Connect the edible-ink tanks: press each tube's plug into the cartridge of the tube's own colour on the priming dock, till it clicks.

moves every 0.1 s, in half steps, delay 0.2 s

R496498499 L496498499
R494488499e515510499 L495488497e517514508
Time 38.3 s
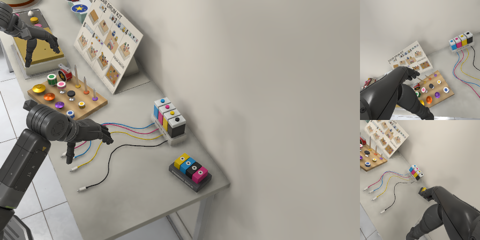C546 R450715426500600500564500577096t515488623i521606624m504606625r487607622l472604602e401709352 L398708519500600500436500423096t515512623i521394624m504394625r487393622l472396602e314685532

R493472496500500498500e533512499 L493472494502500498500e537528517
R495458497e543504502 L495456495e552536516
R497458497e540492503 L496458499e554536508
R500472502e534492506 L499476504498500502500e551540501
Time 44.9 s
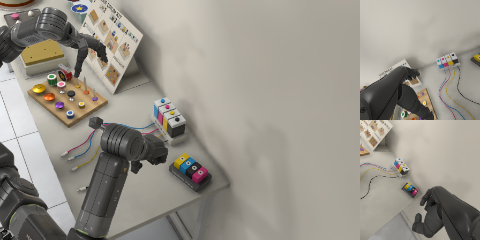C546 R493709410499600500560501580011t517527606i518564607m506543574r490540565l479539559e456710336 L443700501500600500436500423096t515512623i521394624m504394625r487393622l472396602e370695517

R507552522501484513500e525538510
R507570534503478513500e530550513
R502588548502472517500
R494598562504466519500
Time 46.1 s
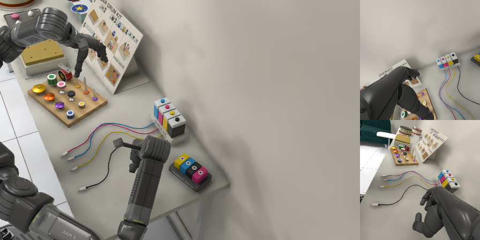C546 R477758448470595492490505599011t517529606i518565607m506543574r490540566l478539560e478743358 L443700501500600500436500423096t515512623i521394624m504394625r487393622l472396602e370695517

R374556576505440505500e520526601
R382548560503446503500e514518591
R396540544503454503500e509512580
R411532531504462501500e505506569
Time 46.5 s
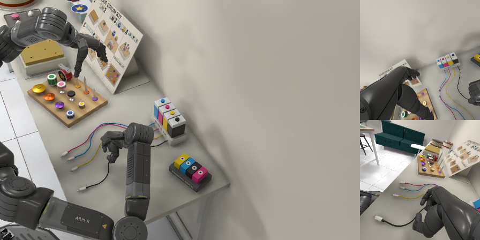C546 R454771465471594482450502587011t517529606i518565607m506543574r490540566l478539560e483750379 L443700501500600500436500423096t515512623i521394624m504394625r487393622l472396602e370695516

R428524521502470500500e502504554
R450514511502478500500e500502539
R470506506500488500500e499500522
R485502501500496500500
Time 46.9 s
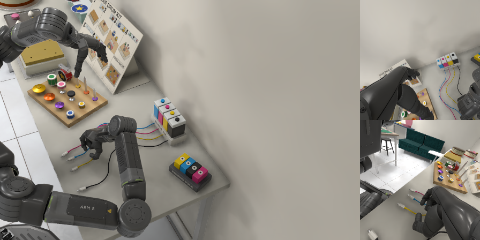C546 R438778471476594476430500572011t517529606i518565607m506543574r490540566l478539560e485752393 L443700501500600500436500423096t515512623i521394624m504394625r487393622l472396602e371695516

hold
hold
R497500497
R486510489
R473520475
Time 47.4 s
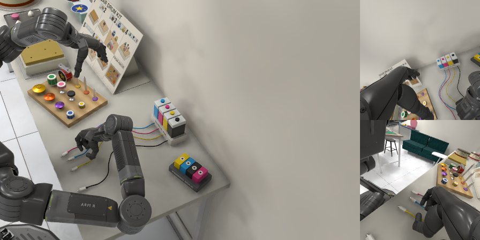C546 R435778471476594475428500569011t517529606i518565607m506543574r490540566l478539560e485752396 L443700501500600500436500423096t515512623i521394624m504394625r487393622l472396602e371695516

R459536462
R452546457
R466552468
R483550486
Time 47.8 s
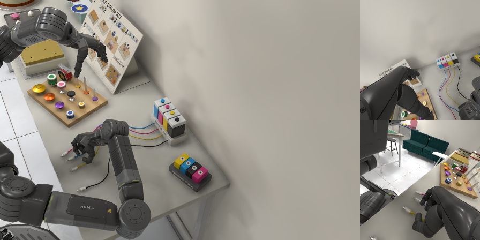C546 R431782467476594475428500569011t517529606i518565607m506543574r490540566l478539560e484753392 L443700501500600500436500423096t515512623i521394624m504394625r487393622l472396602e370695516

R495538497
R498526500
hold
R498510500
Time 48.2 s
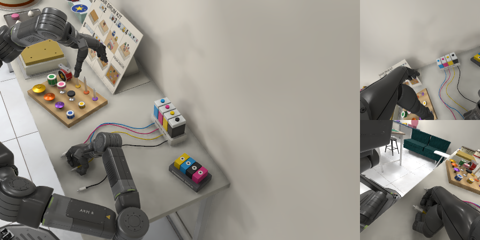C546 R427792463476594475428500569011t518529606i518565607m506543574r490540566l478539560e483757388 L443700501500600500436500423096t515512623i521394624m504394625r487393622l472396602e370695516

Rt499499502i499500501
R498510500500500500500 L498498502
Ri499501502
Rt498499503
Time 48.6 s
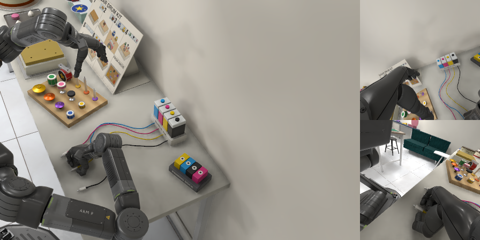C546 R427792463476594476428500569011t518529605i518565607m506543574r490540566l478539560e483757388 L443700501500600500436500423096t515512623i521394624m504394625r487393622l472396602e371695516

R498508500
R498502500i499502502
R498500500t499504501i500496501
Rt499505500
Ri501495500
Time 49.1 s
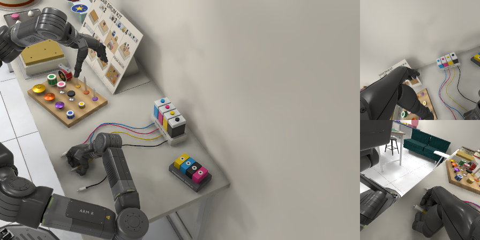C546 R427792463476594476428500569010t518529606i517565608m506543574r490540566l478539560e483757388 L443700501500600500436500423096t515512623i521394624m504394625r487393622l472396602e371695516

Ri500495500
Ri501495500
Rt500501500i501495500
Rt500502500i501495500
